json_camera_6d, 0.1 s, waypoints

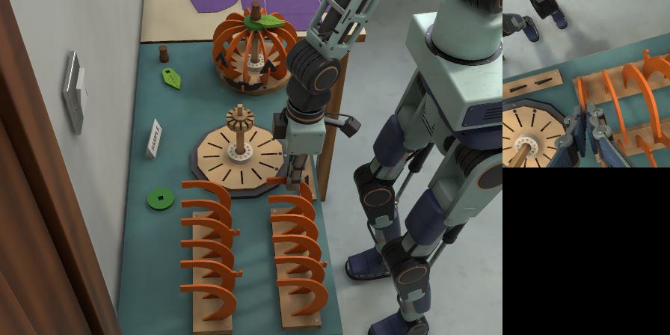R 79 23 1179, -6 64 76, 6 77 -64, 3. Base. Camera 1848, 1 -65 -76
{"arm": {"position": [0.079, 0.023, 1.179], "rotation": [0.996, -0.008, 0.086, 0.062, 0.765, -0.641], "gripper": 0.003}, "base": [0.000, 0.000, 0.000]}

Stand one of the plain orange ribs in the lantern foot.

{"arm": {"position": [0.079, 0.007, 1.161], "rotation": [0.996, -0.002, 0.094, 0.062, 0.764, -0.642], "gripper": 0.000}, "base": [0.000, 0.000, 0.000]}
